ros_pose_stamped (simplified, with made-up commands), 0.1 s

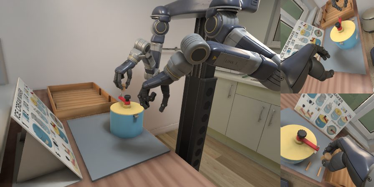R 388 -77 199, 0 -1 -100, 100 1 0, 13, tips 15 32 124, 24 59 125, 6 61 125, -10 42 57, -22 42 51. L 428 248 217, 0 0 -100, -50 87 0, 41, tips 15 -19 124, 23 -75 126, 6 -75 125, -10 -40 66, -21 -39 60. Base. Camera 772 688 445, -51 -80 -31, -85 52 5
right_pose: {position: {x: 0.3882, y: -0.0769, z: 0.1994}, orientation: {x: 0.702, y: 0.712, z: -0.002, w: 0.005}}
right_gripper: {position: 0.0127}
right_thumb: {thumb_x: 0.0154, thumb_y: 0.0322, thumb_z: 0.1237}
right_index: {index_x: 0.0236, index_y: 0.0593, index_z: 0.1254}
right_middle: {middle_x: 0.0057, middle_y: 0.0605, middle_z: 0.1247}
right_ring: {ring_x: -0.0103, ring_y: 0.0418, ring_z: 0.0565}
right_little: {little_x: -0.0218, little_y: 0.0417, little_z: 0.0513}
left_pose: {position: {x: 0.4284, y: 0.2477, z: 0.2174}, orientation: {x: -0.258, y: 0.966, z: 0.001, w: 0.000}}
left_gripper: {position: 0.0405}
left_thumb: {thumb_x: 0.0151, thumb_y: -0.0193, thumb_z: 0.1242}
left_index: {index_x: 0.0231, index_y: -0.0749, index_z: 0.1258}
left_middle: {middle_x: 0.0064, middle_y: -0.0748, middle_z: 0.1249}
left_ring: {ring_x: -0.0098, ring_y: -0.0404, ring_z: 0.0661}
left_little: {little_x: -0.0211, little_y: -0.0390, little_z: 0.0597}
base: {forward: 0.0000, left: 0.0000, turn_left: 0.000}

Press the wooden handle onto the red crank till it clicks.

right_pose: {position: {x: 0.4090, y: -0.0548, z: 0.2139}, orientation: {x: 0.701, y: 0.713, z: -0.001, w: 0.003}}
right_gripper: {position: 0.0002}
right_thumb: {thumb_x: 0.0164, thumb_y: 0.0420, thumb_z: 0.1209}
right_index: {index_x: 0.0226, index_y: 0.0539, index_z: 0.1236}
right_middle: {middle_x: 0.0056, middle_y: 0.0561, middle_z: 0.1230}
right_ring: {ring_x: -0.0105, ring_y: 0.0419, ring_z: 0.0565}
right_little: {little_x: -0.0214, little_y: 0.0418, little_z: 0.0511}
left_pose: {position: {x: 0.4283, y: 0.2477, z: 0.2173}, orientation: {x: -0.258, y: 0.966, z: 0.001, w: 0.000}}
left_thumb: {thumb_x: 0.0157, thumb_y: -0.0190, thumb_z: 0.1242}
left_index: {index_x: 0.0231, index_y: -0.0748, index_z: 0.1258}
left_middle: {middle_x: 0.0064, middle_y: -0.0747, middle_z: 0.1249}
left_ring: {ring_x: -0.0098, ring_y: -0.0402, ring_z: 0.0655}
left_little: {little_x: -0.0209, little_y: -0.0389, little_z: 0.0596}
base: {forward: -0.0001, left: 0.0000, turn_left: 0.000}
